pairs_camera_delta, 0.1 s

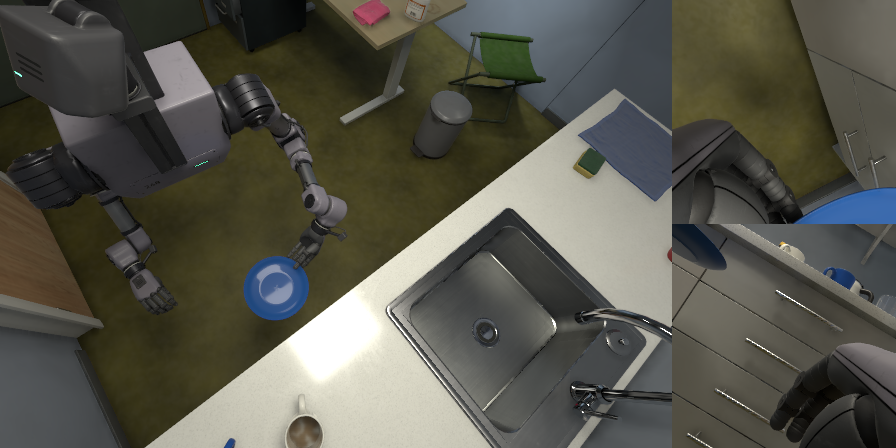R -558 260 1123, 42 70 58, 53 33 -78, 31, tips 15 24 124, 23 70 125, 5 70 125, -13 70 122, -33 71 109. L -127 138 1071, -64 71 -30, 4 -35 -93, 0, tips 16 -39 123, 21 -52 124, 5 -52 124, -11 -48 121, -29 -51 109. Base. Camera 1791, 9 -41 -91

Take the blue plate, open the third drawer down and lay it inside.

R: position x=-1 y=+8 z=+17 thumb thumb_x=+0 thumb_y=+0 thumb_z=+0 index index_x=+0 index_y=+0 index_z=+0 middle middle_x=+0 middle_y=+0 middle_z=+0 ring ring_x=+0 ring_y=+0 ring_z=+0 little little_x=+0 little_y=+0 little_z=+0 | L: position x=-2 y=+7 z=+16 rotation rx=-0.4 ry=-0.3 rz=+0.1 thumb thumb_x=+6 thumb_y=-34 thumb_z=-19 index index_x=-2 index_y=+19 index_z=-10 middle middle_x=+0 middle_y=+9 middle_z=-4 ring ring_x=+0 ring_y=+1 ring_z=-1 little little_x=+0 little_y=+0 little_z=+0 | base forward=+0 left=+0 turn_left=+0.0
